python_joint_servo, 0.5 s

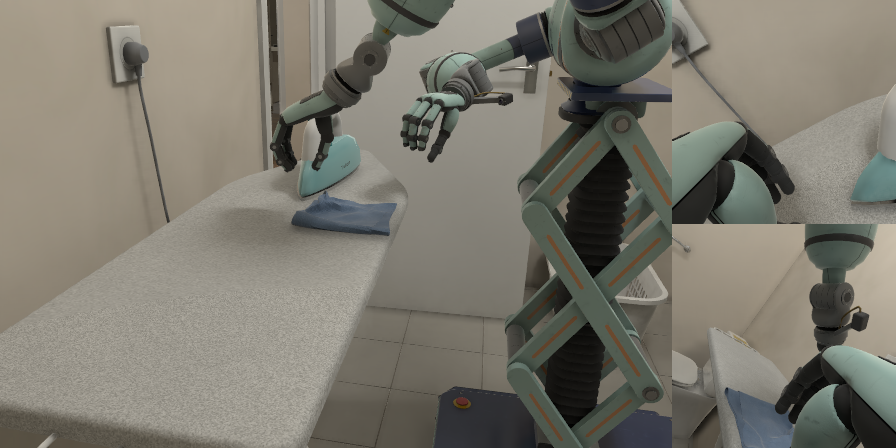R joints 67 6 -92 118 8 -54 65, 360 249 976, 24 48 -84, 38 75 54, 36, tips 15 21 125, 21 73 126, 4 72 126, -13 73 122. L joints -35 146 -8 112 154 10 -3, 555 376 971, 9 -13 -99, -100 -5 -8, 26, tips 15 -26 124, 21 -67 125, 4 -67 125, -13 -68 122. Torso joints 405. Camera 264 1332 1214, 22 -91 -34, -97 -24 0
right.servo_j([1.175, 0.103, -1.604, 2.059, 0.146, -0.949, 1.132])
right.gripper.move(0.036)
right.move_thumb(0.015, 0.021, 0.125)
right.move_index(0.021, 0.073, 0.126)
right.move_middle(0.004, 0.072, 0.126)
right.move_ring(-0.013, 0.073, 0.122)
left.servo_j([-0.605, 2.544, -0.140, 1.950, 2.686, 0.177, -0.046])
left.gripper.move(0.026)
left.move_thumb(0.015, -0.026, 0.124)
left.move_index(0.021, -0.067, 0.125)
left.move_middle(0.004, -0.067, 0.125)
left.move_ring(-0.013, -0.068, 0.122)
torso.move(0.405)

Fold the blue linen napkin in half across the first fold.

right.servo_j([1.241, 0.059, -1.561, 2.246, 0.233, -1.245, 1.184])
right.gripper.move(0.037)
right.move_index(0.021, 0.074, 0.126)
left.servo_j([-0.596, 2.542, -0.145, 1.956, 2.683, 0.174, -0.047])
left.gripper.move(0.027)
left.move_middle(0.004, -0.067, 0.126)
